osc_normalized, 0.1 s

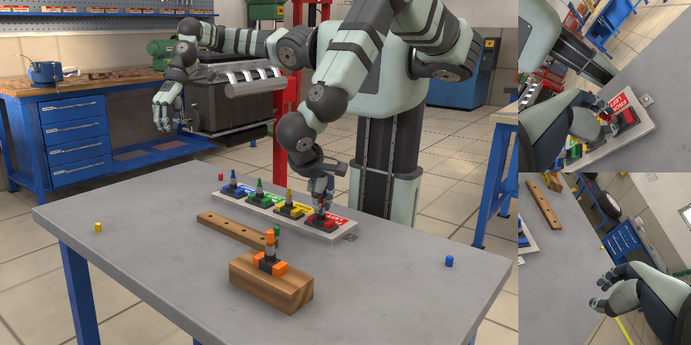R 431 -349 153, 0 1 -100, 97 26 0, 22, tips 12 22 104, 20 56 105, 5 57 105, -8 34 55. L 414 109 58, -1 0 -100, 98 21 -1, 16, tips 13 -25 104, 20 -54 105, 5 -54 105, -8 -35 47. Base. Camera 1074 538 411, -70 -63 -34, -67 74 0

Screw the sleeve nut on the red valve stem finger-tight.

[0.000, 0.000, 0.000, 0.000, 0.000, 0.000, 0.46, 0.000, 0.000, 0.000, 0.000, 0.000, 0.000, 0.000, 0.000, 0.000, 0.000, 0.000, 0.000, 0.001, 0.001, 0.005, 0.000, 0.000, 0.000, 0.63, 0.000, 0.000, 0.000, 0.000, 0.008, 0.000, 0.000, 0.000, 0.000, 0.000, 0.000, 0.000, 0.000, 0.000, 0.000]
